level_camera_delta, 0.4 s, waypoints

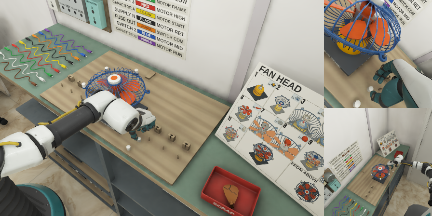R -71 675 524, -1 100 -1, 38 1 93, 25, tips 15 27 124, 24 66 125, 6 67 125, -10 40 66, -21 39 60. Base. Camera 731, 1 72 69, 100 -1 0

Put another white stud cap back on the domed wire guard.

R500506498501498499500t500500500i500500500r500500500l500500500 B500500500
